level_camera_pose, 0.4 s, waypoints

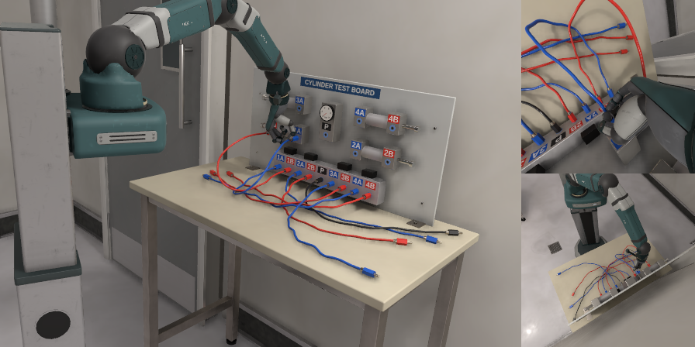R 119 389 1556, 66 74 -7, -63 61 47, 0, tips 18 36 106, 19 54 107, 7 45 65. Base. Camera 1396, 2 31 95, 100 -5 0
R530597639566574493437561547000t500500500i500500500m500500500 B500500500

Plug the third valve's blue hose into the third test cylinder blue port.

R529597639566575493437561547018t499489500i498515500m499499508
